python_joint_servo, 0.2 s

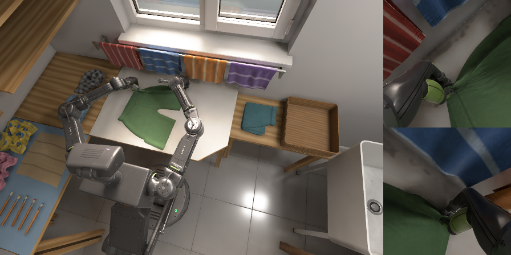R joints 95 14 -95 53 70 -61 47, 699 -88 816, 1 1 -100, 100 0 1, 0, tips 17 31 123, 21 45 124, 5 43 123, -12 47 122, -27 49 109. L joints 97 41 -96 85 68 -63 50, 623 211 816, 0 0 -100, -100 0 0, 0, tips 16 -34 124, 22 -50 125, 3 -47 125, -12 -47 122, -28 -49 109. Torso joints 231. Base. Camera 8 -409 1887, 36 16 -92, 25 -97 -7
right.servo_j([1.650, 0.241, -1.662, 0.932, 1.219, -1.063, 0.815])
right.gripper.move(0.000)
right.move_thumb(0.017, 0.031, 0.123)
right.move_index(0.021, 0.045, 0.124)
right.move_middle(0.005, 0.043, 0.123)
right.move_ring(-0.012, 0.047, 0.122)
right.move_little(-0.027, 0.049, 0.109)
left.servo_j([1.688, 0.716, -1.678, 1.479, 1.181, -1.097, 0.877])
left.gripper.move(0.000)
left.move_thumb(0.016, -0.034, 0.124)
left.move_index(0.022, -0.050, 0.125)
left.move_middle(0.003, -0.047, 0.125)
left.move_ring(-0.012, -0.047, 0.122)
left.move_little(-0.028, -0.049, 0.109)
torso.move(0.231)
base.move(0.000, 0.000, 0.000)

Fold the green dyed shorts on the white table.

right.servo_j([1.656, 0.245, -1.659, 0.940, 1.219, -1.074, 0.816])
right.move_thumb(0.021, 0.072, 0.101)
right.move_index(0.018, 0.023, 0.110)
right.move_middle(0.005, 0.035, 0.117)
right.move_ring(-0.012, 0.048, 0.122)
left.servo_j([1.692, 0.718, -1.676, 1.483, 1.182, -1.104, 0.877])
left.move_thumb(0.022, -0.080, 0.098)
left.move_index(0.018, -0.023, 0.111)
left.move_middle(0.005, -0.035, 0.117)
left.move_little(-0.028, -0.050, 0.109)
